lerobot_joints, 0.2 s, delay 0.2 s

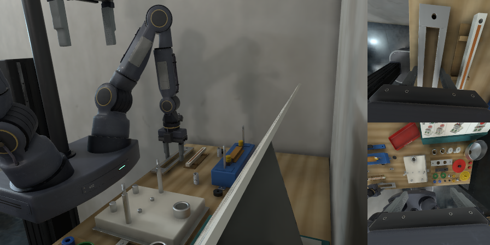R joints -36 5 -8 75 -18 108 23, 361 -182 478, 0 0 -100, 0 -100 0, 110. L joints 3 30 -34 142 -21 3 79, 242 312 20, 0 0 -100, 100 -1 0, 55. Torso joints 552. Base. Camera 764 -595 445, -44 86 -26, 90 44 -7
{"right_j1.pos": -35.6, "right_j2.pos": 5.5, "right_j3.pos": -8.1, "right_j4.pos": 75.2, "right_j5.pos": -17.9, "right_j6.pos": 108.1, "right_j7.pos": 23.2, "right_grip.pos": 100, "left_j1.pos": 2.9, "left_j2.pos": 29.6, "left_j3.pos": -33.7, "left_j4.pos": 141.6, "left_j5.pos": -20.9, "left_j6.pos": 2.7, "left_j7.pos": 78.7, "left_grip.pos": 50, "t1.pos": 551.7, "forward.pos": 0.0, "left.pos": 0.0, "turn_left.pos": 0.0}

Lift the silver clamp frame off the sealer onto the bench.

{"right_j1.pos": -35.6, "right_j2.pos": 5.4, "right_j3.pos": -8.1, "right_j4.pos": 75.3, "right_j5.pos": -17.9, "right_j6.pos": 108.1, "right_j7.pos": 23.2, "right_grip.pos": 100, "left_j1.pos": 4.2, "left_j2.pos": 31.7, "left_j3.pos": -32.9, "left_j4.pos": 141.2, "left_j5.pos": -20.6, "left_j6.pos": 0.8, "left_j7.pos": 78.6, "left_grip.pos": 64, "t1.pos": 551.7, "forward.pos": 0.0, "left.pos": 0.0, "turn_left.pos": 0.0}
